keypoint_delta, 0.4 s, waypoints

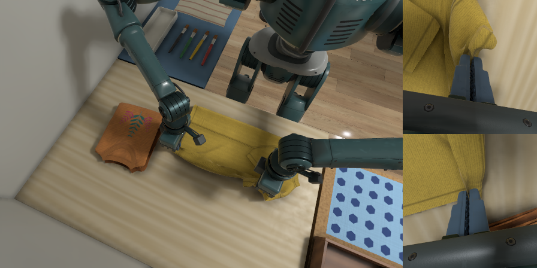R -73 641 220, -6 99 -14, -38 -16 -91, 2. L 183 597 89, -5 99 -14, -51 -15 -85, 3. Base. Camera 684, 1 93 38, 100 -1 0

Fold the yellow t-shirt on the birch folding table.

R505499512498500493494496485 L510497525502498493493499487 B500500500
